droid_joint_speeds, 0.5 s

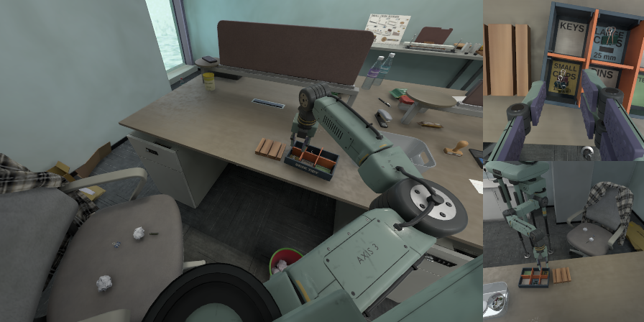R joints 90 95 -84 87 85 -84 -138, 668 -454 860, 20 -18 -96, -70 -72 -1, 37. Torso joints 602. Base. Camera 231 -29 1333, 65 -25 -72, -36 -93 0

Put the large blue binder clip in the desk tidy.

[0.09, -0.01, 0.04, 0.76, -0.11, 0.09, 0.27, 0.68, 0.004, 0.000, 0.000, 0.000]
